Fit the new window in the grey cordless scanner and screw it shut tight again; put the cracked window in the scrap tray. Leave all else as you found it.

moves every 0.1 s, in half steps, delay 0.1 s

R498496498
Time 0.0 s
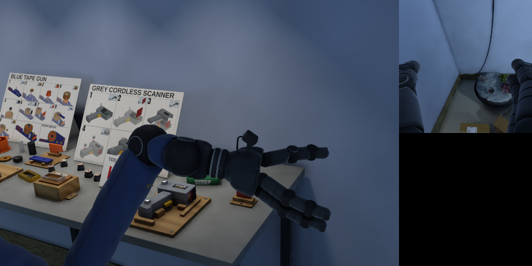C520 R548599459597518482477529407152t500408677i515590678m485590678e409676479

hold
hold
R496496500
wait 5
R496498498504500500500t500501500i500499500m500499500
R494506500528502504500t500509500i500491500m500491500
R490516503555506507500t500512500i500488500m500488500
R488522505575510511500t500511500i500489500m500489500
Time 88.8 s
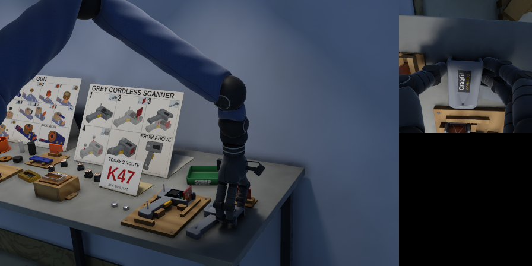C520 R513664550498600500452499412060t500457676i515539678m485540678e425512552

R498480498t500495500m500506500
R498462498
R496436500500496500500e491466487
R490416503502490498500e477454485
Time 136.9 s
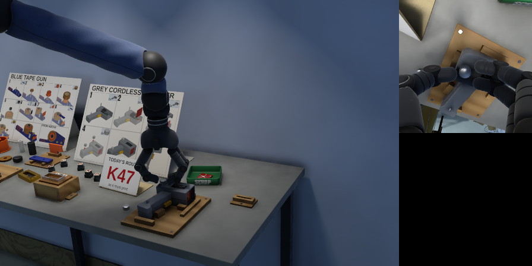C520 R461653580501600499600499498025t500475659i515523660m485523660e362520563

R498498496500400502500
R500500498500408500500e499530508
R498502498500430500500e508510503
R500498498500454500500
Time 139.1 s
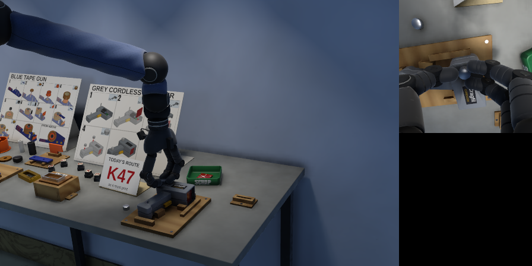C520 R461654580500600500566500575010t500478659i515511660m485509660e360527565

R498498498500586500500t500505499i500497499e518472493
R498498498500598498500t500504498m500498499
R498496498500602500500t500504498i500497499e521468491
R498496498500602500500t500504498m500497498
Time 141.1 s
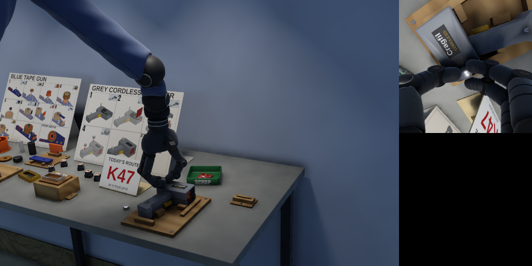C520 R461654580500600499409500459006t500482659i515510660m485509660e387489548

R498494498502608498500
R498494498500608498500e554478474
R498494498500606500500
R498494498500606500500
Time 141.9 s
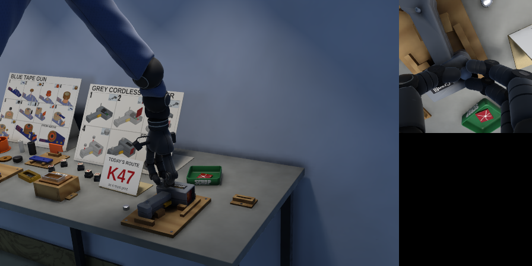C520 R461654580500600499459501591006t500481659i515510660m485509660e407478536

R498494498502524500500
hold
Rt500504498m500498500
hold
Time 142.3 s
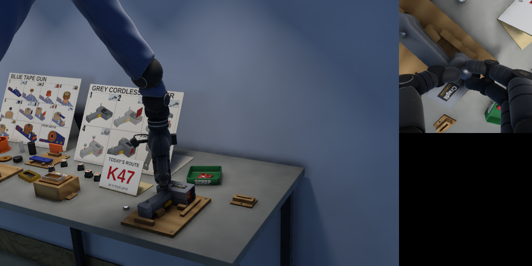C520 R461654580500600500486500599006t500481659i515510660m485509660e411476533

Rt500503498i500497498m500498499
Rt500501499i500499499m500499499e495514514
R500496496500496500500t500499500i500501500m500501499e483518521
R500494498500490500500t500498500i500503500m500502499e477518523
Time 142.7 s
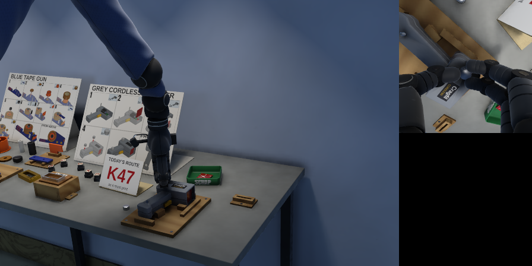C520 R461654580500600500486500599007t500481659i515510660m485510660e410476534

R498492498500474500500t500497500i500504500m500504500e473520524
R498492498500440500500t500495500i500507500m500507500e466524528
R500496496500412500500t500491501i500511500m500512500e462530532
R500496498500398500500t500496500
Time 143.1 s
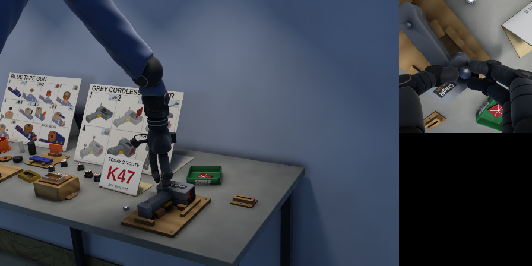C520 R461653580500600500464500593014t500477659i515514660m485513660e403478538

R500498496500396500500t500500499m500506500
R498496498500396500500t500503499e464534532
R498496498500394500500
R500496498500396500500
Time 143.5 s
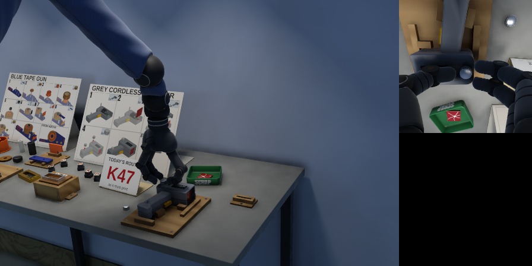C520 R461653580500600500410500543026t500474659i515523660m485523660e392484544

R500498496500396500500e468540530
R500498496500396500500
R498496498500394500500
R498496498502396500500e474542528
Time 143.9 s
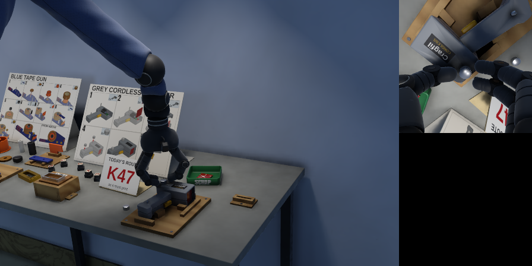C520 R461653580500600500406500467025t500475659i515523660m485523660e384491549

R500496498502396500500
R500498496500396500500e481542523
R498498496500394500500
R498496498500396500500
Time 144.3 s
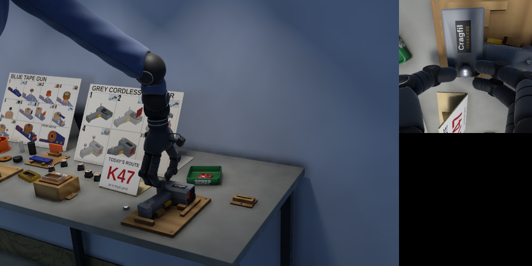C520 R461653580500600500455500411025t500475659i515523660m485523660e376499554

R500496498500396500500e481544523
R498498498500396500500
R500498498500394500500e489544519
R500498496500396500500
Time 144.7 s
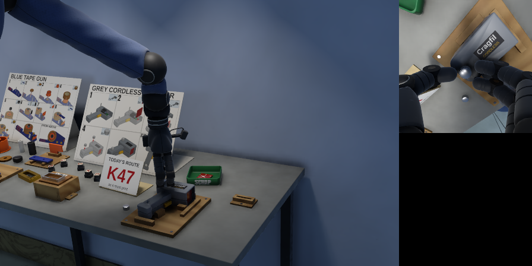C520 R461653580500600500530500405025t500475659i515523660m485523660e370507558

R500496498500398500500
R498496498500400500500e491542517
R498496498500400500500
R500496496500400502500
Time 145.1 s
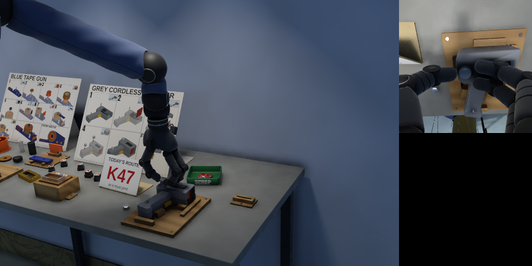C520 R461653580500600500587499451025t500475659i515523660m485523660e365515561

R500498498500400502500e497540514
R500498498500400500500
R500496498502400500500
R498498496500400500500e497540512
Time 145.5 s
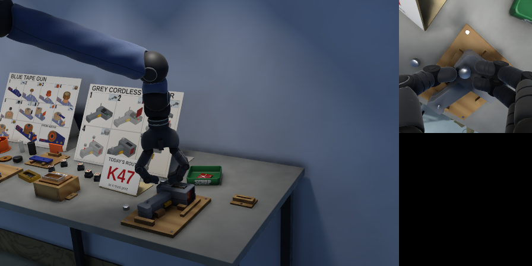C520 R461653580500600500597500523025t500475659i515523660m485523660e362523564

R498500496500412500500e506516506
R498502498500438500500
R500498498500464500500e510508503
R498498498500484500500
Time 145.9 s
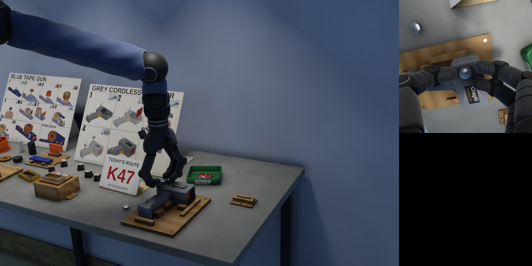C520 R461653580500600500566500575025t500475659i515523660m485523660e360527565

R498496498
hold
hold
Rt500506500i500494500m500495500
hold
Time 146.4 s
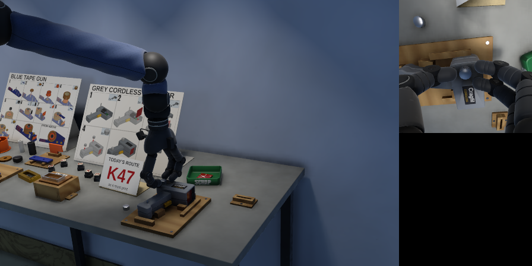C520 R461654580500600500561500579025t500475659i515523660m485523660e360527565

R500498498500502500500
Rt500499500i500494500m500495500
Ri500494500m500495501
R498496498500502500500m500495500
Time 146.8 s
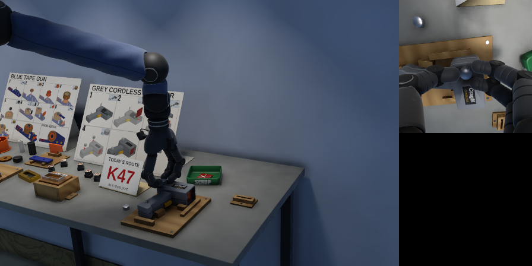C520 R461654580500600500562500579015t500480659i515517661m485517660e361527565

Ri500494500m500495500
Ri500494500m500494500
Ri500499500m500495500
R500496498500504500500t500502500i500499499m500498500
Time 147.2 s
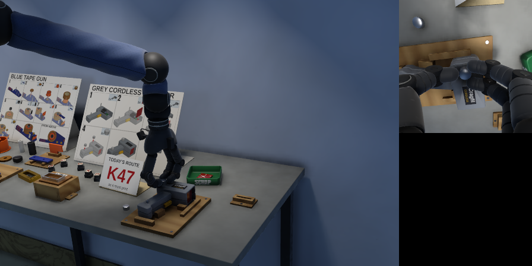C520 R461654580500600500562500578011t500478659i515511661m485511660e361527565

R498496498500514500500t500504499i500498499m500500499
R498496498500530500500t500506498i500496498m500499498
R498496498500558498500t500504498i500497498
R500496498500586498500e518472493
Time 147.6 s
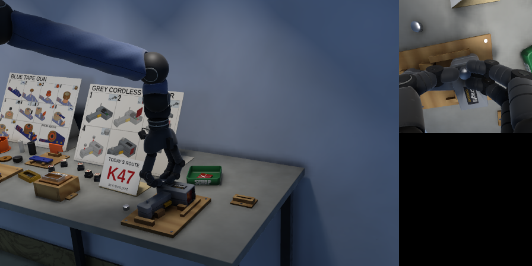C520 R461654580500600499571501571008t500480659i515510661m485510660e361526565

R498496498502598500500t500503498i500497498m500498499
R498496496502602500500t500504498
R498496496500602498500i500496498m500497498e521470491
R498496498500602498500t500505498m500496498
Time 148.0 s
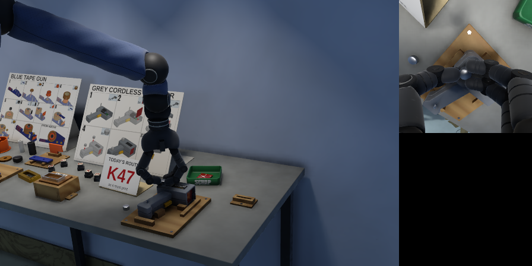C520 R462654580500600500599500511007t500481658i515509660m485510660e364519563

R498496498500602500500
R498496498500602500500t500506498i500495498m500495498e529468490
R498496498500600498500
R498494498500600498500e529468486
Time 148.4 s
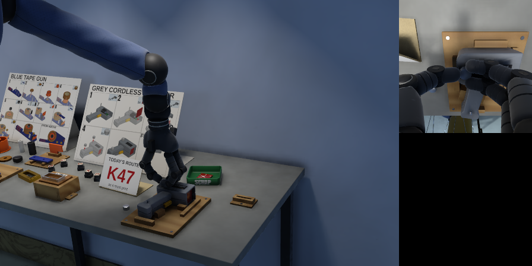C520 R461654580500600499580500440006t500481658i515509660m485510660e368511560

R498496498500602500500
R498496498502602500500
R498496498500600498500e533468486
R498496498500600498500
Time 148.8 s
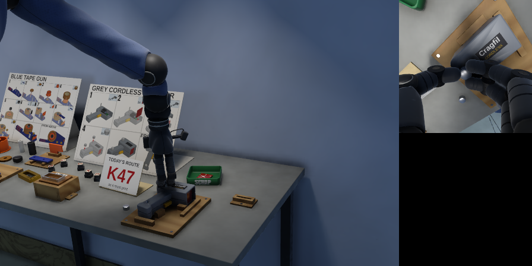C520 R462654580500600500518500402006t500481659i515509660m485510660e373503557

R498496498500602500500
R496496498500602500500
R498496498500600498500e541470481
R498496498500602498500
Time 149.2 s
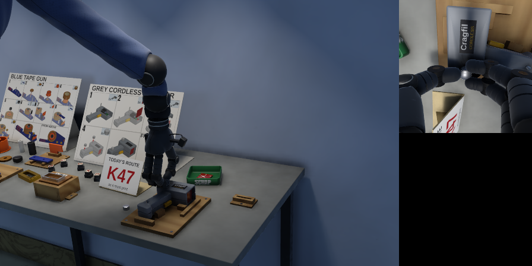C520 R461654580500600499447499415006t500481659i515509660m485510660e380496553

R498494498502604500500
R498496498502608500500
R498496498500606498500e549476477
R498494498500606498500
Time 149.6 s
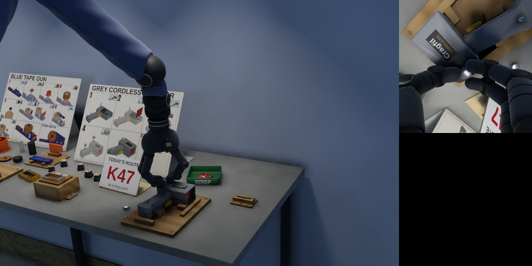C520 R462654580500600500403500476006t500481659i515509660m485510660e388488547

R498494498500606500500
R498496498500606500500
R498496500500606500500e556482474
R496494498500606500500
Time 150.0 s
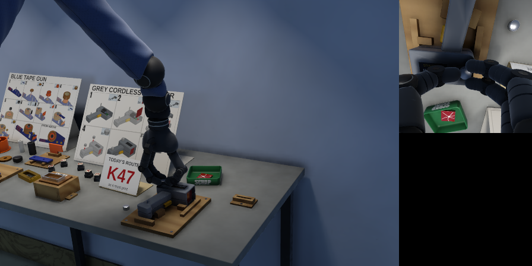C520 R462654580500600499414500552006t500481659i515509661m485510660e398482541

R498494498502606498500
R498494498500602498500e555490476
R498496500500568500500
hold
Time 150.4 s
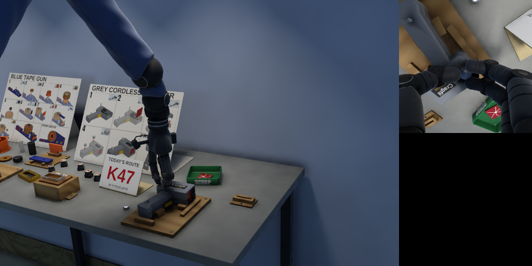C520 R461654580500600500475500597006t500481659i515509660m485510660e409477535

Rt500505497m500496498
hold
Ri500496498
Rt500502499i500499499m500499499e497512510
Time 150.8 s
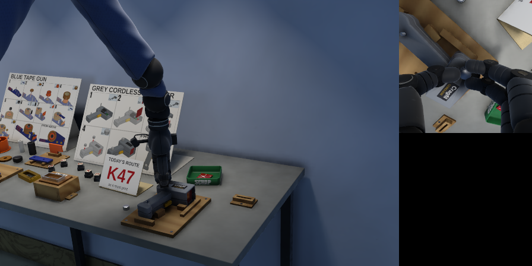C520 R462654580500600500486500599006t500481659i515509660m485510660e411476534

Rt500499500i500501500m500501500e487514517
R498494498500492500500t500498500i500502500m500502500e479516521
R498494498500482500500t500497500i500503500m500503500e475518524
R500494496500450500500t500496500i500504500m500505500
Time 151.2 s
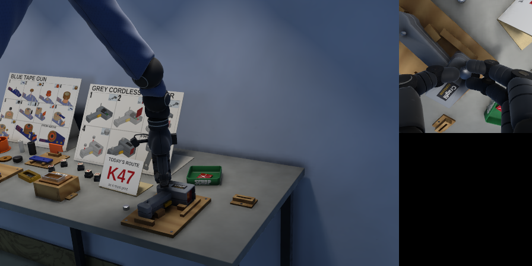C520 R461654580500600500484500599009t500479659i515510661m485511660e408477536

R500494496500416500500t500491501i500513500m500513500
R498494498502398500500t500495500m500511500
R498496498502396500500t500500499i500508500m500507500
R500496498500394500500t500503499
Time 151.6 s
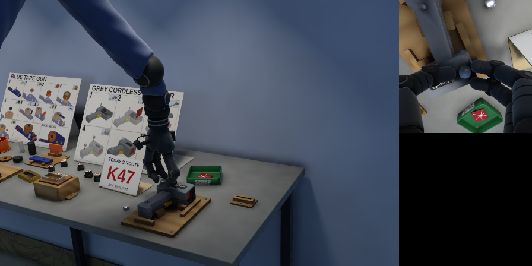C520 R461653580500600500436500577026t500472660i515520661m485521660e398481541

R500498496500394500500e470538532
R500498498500394500500
R500496498500394502500t500501500
R498496498500394500500e472544530
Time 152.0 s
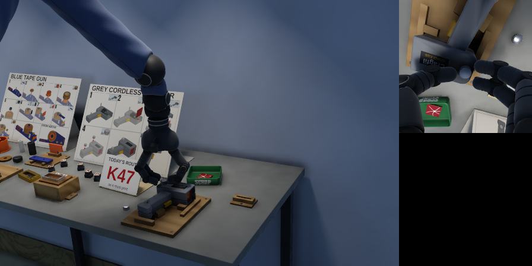C520 R462653580500600500401500510025t500475659i515523661m485523660e388487547

R498498496500394500500
R498498496500394500500
R500496496500396502500e480544525
R500496498502396502500
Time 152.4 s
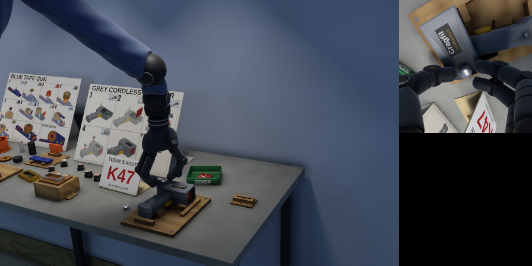C520 R461653580500600499422499437025t500476658i515523661m485523660e380495552

R500498498502398502500e481542523
R498496498500400500500
R498496498500400500500e481542521
R498498498500400500500
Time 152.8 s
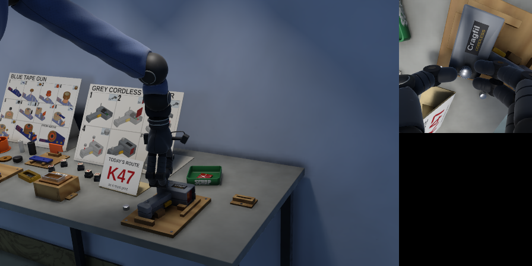C520 R462653580499600499487499401025t500476658i515523661m485523660e373503557

R500496498502400502500
R498498496500400502500e487544519
R500498496500398500500
R500498498502398500500e487544517
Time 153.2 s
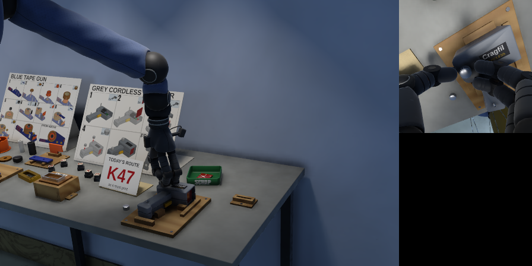C520 R461653580500600499557499418025t500476658i515523661m485523660e368511560

R498496498502400502500
R498496496500400502500e493540514
R500496496500400500500
R498498498500398500500e493540512
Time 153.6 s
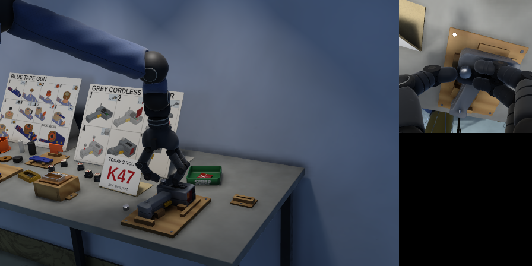C520 R461653580500600499598500478025t500476658i515523661m485523660e364519563

R498498498500400500500
R500498498500408500500e501528508
R500500496500428502500e510514505
R500500496500454502500
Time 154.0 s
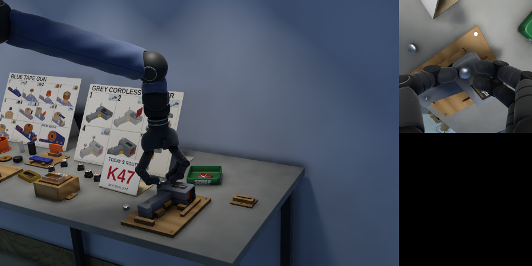C520 R461653580501600499587500549025t500476658i515523661m485523660e360526565

R498500498500478500500
hold
R498496498
hold
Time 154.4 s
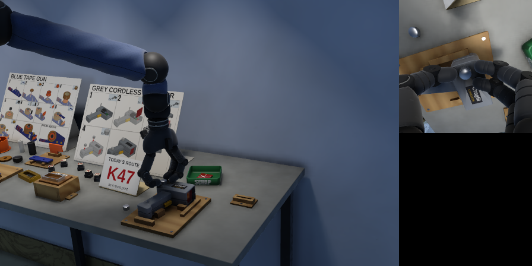C520 R461654580500600499575501566025t500476658i515523661m485523660e360527565

hold
R498496498502502500500t500502500i500498499m500498500
R498496498t500505500i500494499m500495500
Rm500495500
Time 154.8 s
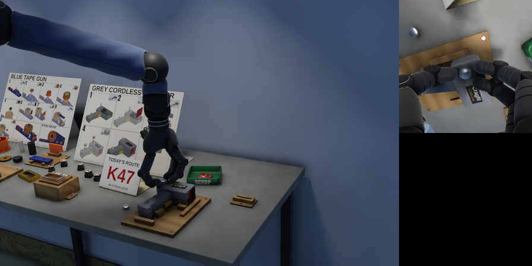C520 R461654580500600499576500566024t500476658i515522661m485523660e360527565

R500496498t500504500i500495500m500495500
R500496498502502500500t500498500i500495500m500495500
Ri500495500m500495500
R498496498500502500500i500495500m500495500
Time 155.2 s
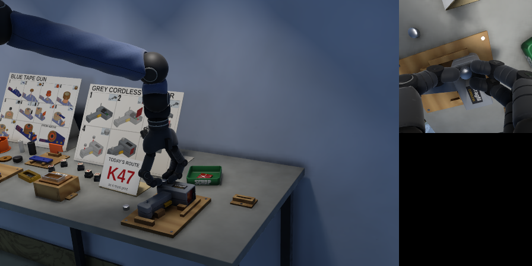C520 R461654580500600500576500565014t500480659i515516660m485517660e361527565

Rt500499500i500495500m500495500
Ri500495500m500495500
R498496498500504500500i500495500m500499500
R498496496500514500500t500503499i500500499m500499499e512494499
